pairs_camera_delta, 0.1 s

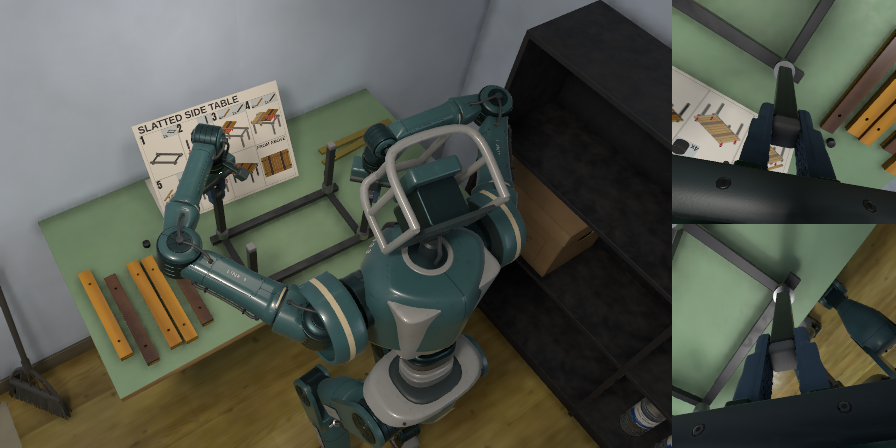R 87 -71 1544, -7 58 81, 98 18 -4, 20. L -302 -72 1513, -7 58 81, -63 61 -49, 20. Base. Camera 1416, 7 -58 -81

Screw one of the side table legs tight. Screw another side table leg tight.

R: position x=+0 y=+0 z=+0 rotation rx=-1.5 ry=+14.9 rz=+21.3 grip=-19 | L: position x=+1 y=+1 z=+0 rotation rx=-2.5 ry=+17.5 rz=+23.6 grip=-19 | base forward=+0 left=+0 turn_left=+0.0
